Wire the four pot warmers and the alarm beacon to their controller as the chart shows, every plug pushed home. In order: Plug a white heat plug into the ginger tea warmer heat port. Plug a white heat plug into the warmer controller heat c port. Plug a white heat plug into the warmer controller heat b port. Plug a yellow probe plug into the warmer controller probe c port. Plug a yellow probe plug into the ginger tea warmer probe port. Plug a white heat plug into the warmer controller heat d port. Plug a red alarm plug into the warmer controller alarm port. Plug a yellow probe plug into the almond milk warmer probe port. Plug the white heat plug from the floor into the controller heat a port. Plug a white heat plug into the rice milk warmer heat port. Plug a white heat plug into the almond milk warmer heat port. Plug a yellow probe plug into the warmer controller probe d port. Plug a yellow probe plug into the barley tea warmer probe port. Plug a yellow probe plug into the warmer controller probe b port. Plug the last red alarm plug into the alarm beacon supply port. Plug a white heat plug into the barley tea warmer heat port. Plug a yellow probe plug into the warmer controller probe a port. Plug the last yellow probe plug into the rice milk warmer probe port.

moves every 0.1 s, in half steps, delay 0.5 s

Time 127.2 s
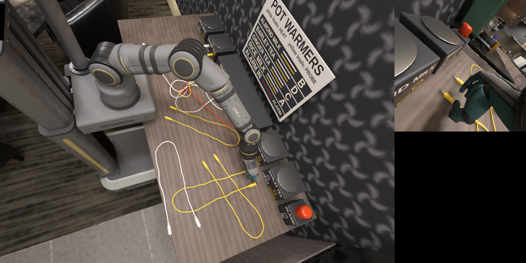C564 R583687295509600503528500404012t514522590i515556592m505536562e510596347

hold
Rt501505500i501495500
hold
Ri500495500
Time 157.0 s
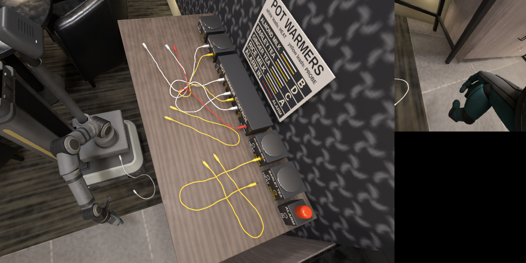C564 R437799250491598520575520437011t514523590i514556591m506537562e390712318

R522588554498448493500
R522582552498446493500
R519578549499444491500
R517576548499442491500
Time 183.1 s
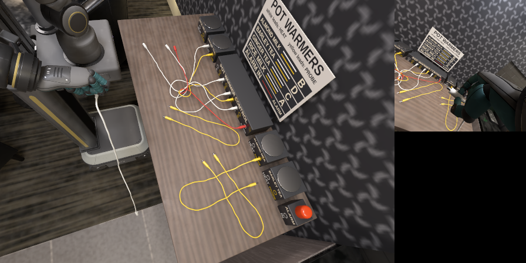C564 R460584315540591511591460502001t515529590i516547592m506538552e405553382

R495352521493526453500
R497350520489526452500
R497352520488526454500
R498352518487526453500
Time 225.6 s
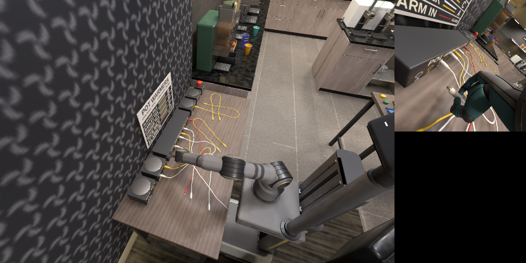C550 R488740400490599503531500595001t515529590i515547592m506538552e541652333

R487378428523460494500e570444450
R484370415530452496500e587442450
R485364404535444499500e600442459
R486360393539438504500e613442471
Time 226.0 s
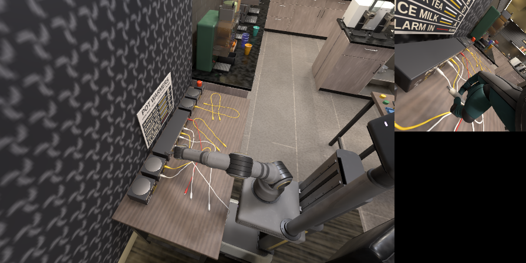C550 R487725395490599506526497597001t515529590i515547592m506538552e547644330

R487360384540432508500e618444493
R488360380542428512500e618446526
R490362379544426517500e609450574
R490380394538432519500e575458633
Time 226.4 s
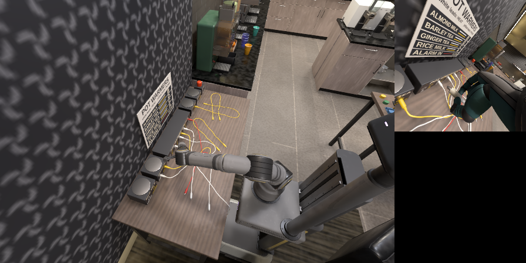C550 R484697378487596523492476597001t515529590i515547592m506538552e563633321

R489400409530440522500e533478670
R487408422526444523500
R488394418525440530500
R490374411527432537500
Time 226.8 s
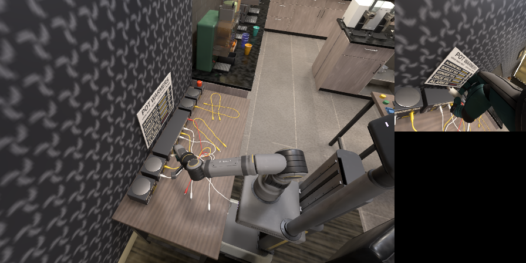C550 R482674359468588536459453578001t515529590i515547592m506538552e585622325

R488362407523428543500
R485358410519428546500e511522564
R480358414514432548500e501518542
R475360418511434547500e484516528
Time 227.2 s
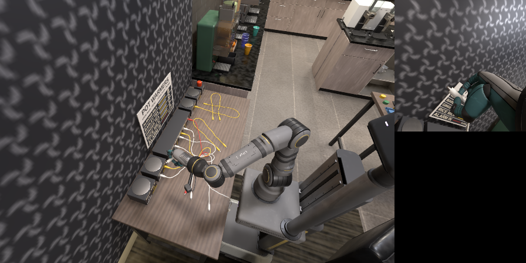C550 R479652340439573532441432544001t515529590i516547591m506538552e589621354

R468364422506440544500e464514518
R464370428503446541500e442514509
R459378433499456536500e426518499
R458388438495464531500e415522492
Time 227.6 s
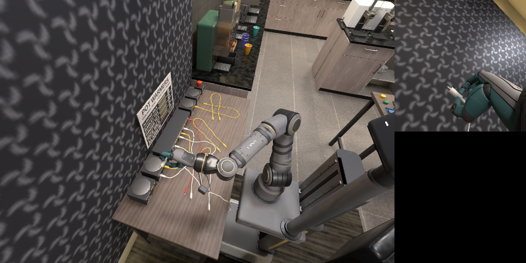C550 R475629324415552510450415513001t515529590i516547591m506538552e590625368

R458400444496476527500e416520475
R458410451497488522500e419520464
R463422458497496518500
R470432466496498514500
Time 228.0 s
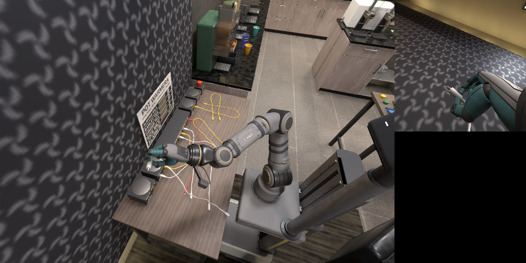C550 R469604309406529480471404497001t515529590i516547591m506538552e582627369

R479442473497498511500
R484452482499500509500
R491466490498500507500
R495478497
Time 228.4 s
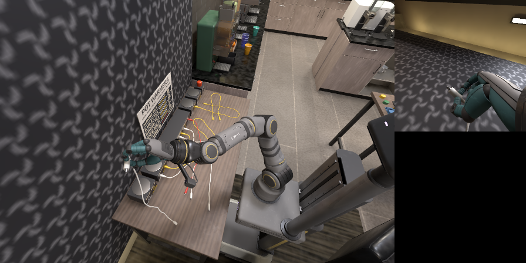C550 R460586298406514470486401497001t515529590i516547591m506538552e567630363

R499488503
hold
hold
hold
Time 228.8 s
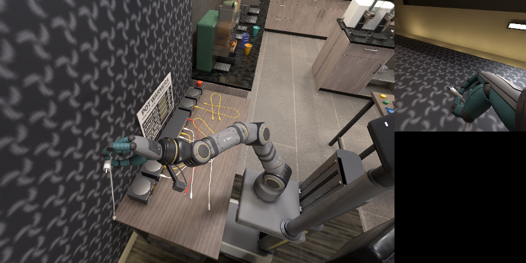C550 R457578294405510469490400498001t515529590i516547591m506538552e561632355

R501498502
hold
hold
hold
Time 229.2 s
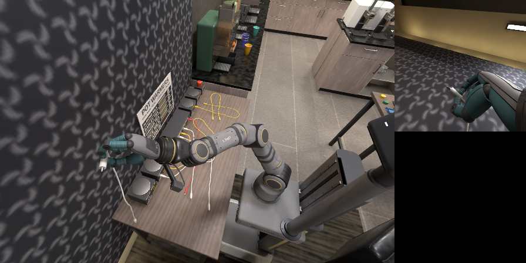C550 R457577294405509469491400498001t515529590i516547591m506538552e560632355

hold
hold
hold
hold
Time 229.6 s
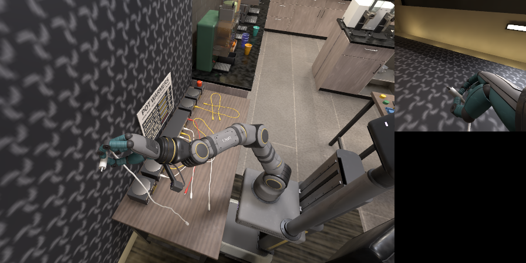C550 R457577294405509469491400498001t515529590i516547591m506538552e560632355

hold
hold
hold
hold
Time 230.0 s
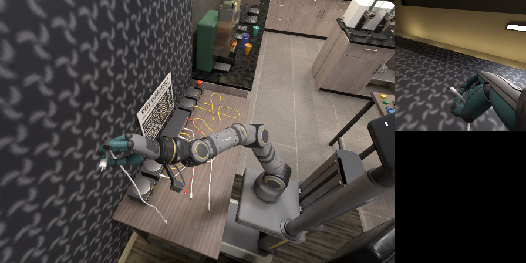C550 R457577294405509469491400498001t515529590i516547591m506538552e560632355

hold
hold
hold
hold
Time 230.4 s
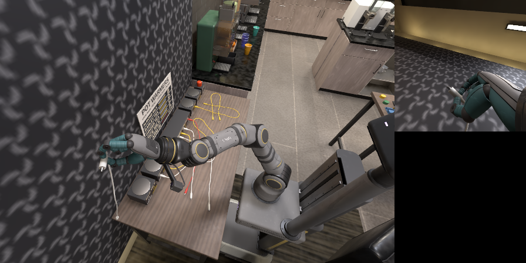C550 R457577294405509469491400498001t515529590i516547591m506538552e560632355

hold
hold
Rt500516492i504484488
hold
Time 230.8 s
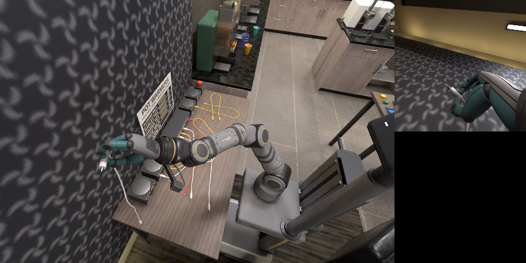C550 R457577294405509469491400498001t515529590i516547591m506538552e560632355

hold
hold
hold
hold
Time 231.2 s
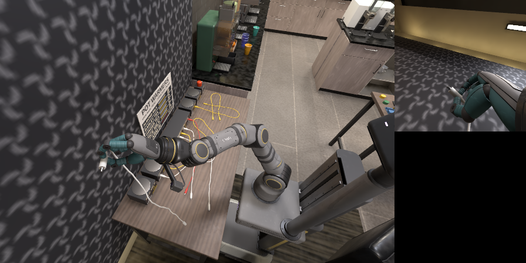C550 R457577294405509469491400498001t515529590i515547592m506538552e560632355

hold
hold
hold
hold
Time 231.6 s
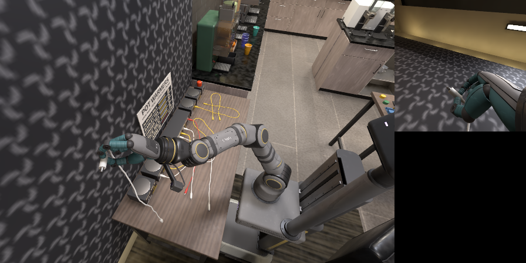C550 R457577294405509469491400498001t515529591i515547592m506538552e560632355

hold
hold
hold
hold
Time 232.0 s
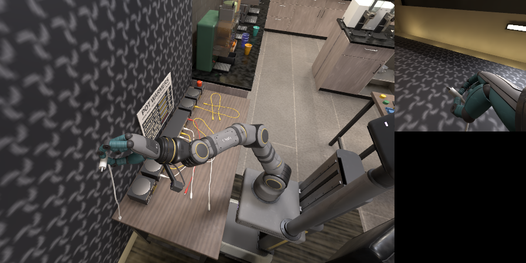C550 R457577294405509469491400498001t515529591i515547592m506538552e560632355

hold
hold
hold
hold
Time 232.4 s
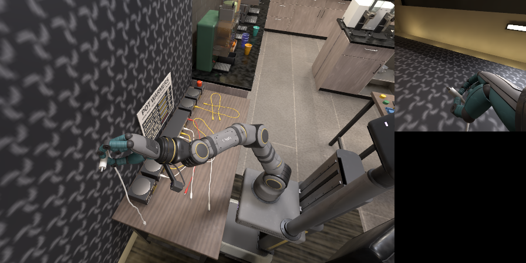C550 R457577294405509469491400498001t515529591i515547592m506538552e560632355

hold
hold
hold
hold
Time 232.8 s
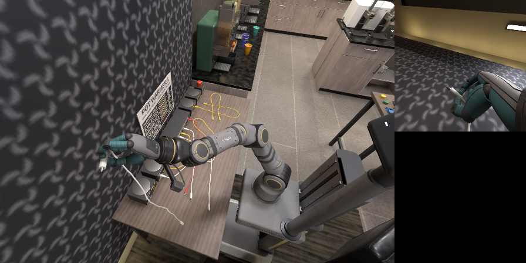C550 R457577294405509469491400498001t515529591i515547592m506538552e560632355

hold
hold
hold
hold
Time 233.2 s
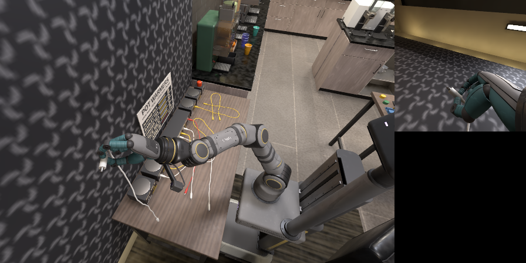C550 R457577294405509469491400498001t515529591i515547592m506538552e560632355

hold
hold
hold
hold
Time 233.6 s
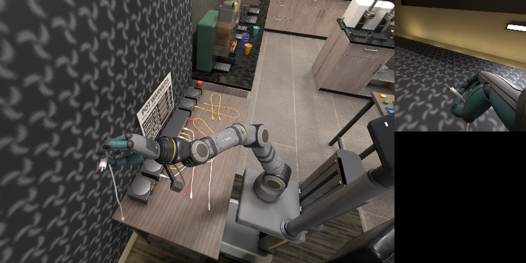C550 R457577294405509469491400498001t515529591i515547592m506538552e560632355

hold
hold
hold
hold
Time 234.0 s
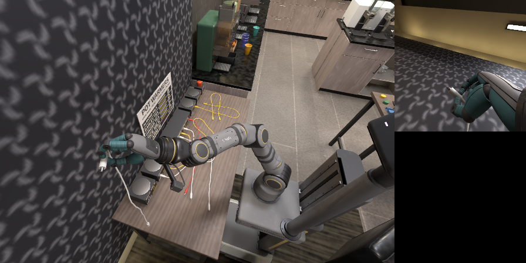C550 R457577294405509469491400498001t515529591i515547592m506538552e560632355

hold
hold
hold
hold
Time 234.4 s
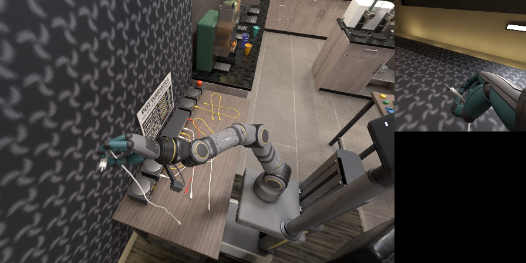C550 R457577294405509469491400498001t515529591i515547592m506538552e560632355

hold
hold
hold
hold
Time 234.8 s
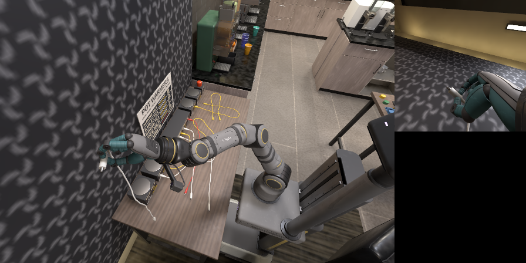C550 R457577294405509469491400498001t515529591i515547592m506538552e560632355

hold
hold
hold
hold
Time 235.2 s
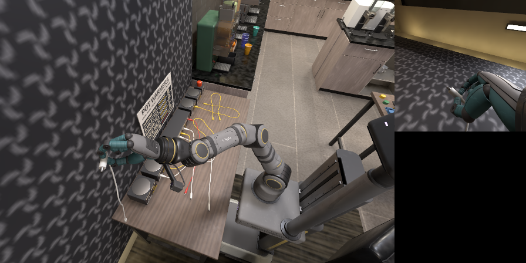C550 R457577294405509469491400498001t515529591i515547592m506538552e560632355

hold
hold
hold
hold
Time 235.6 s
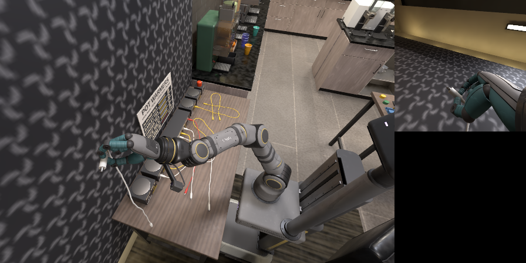C550 R457577294405509469491400498001t515529591i515547592m506538552e560632355

hold
hold
hold
hold
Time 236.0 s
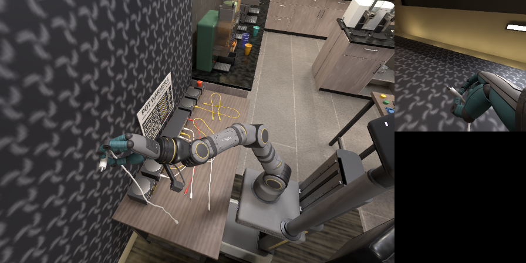C550 R457577294405509469491400498001t515529591i515547592m506538552e560632355

hold
hold
hold
hold
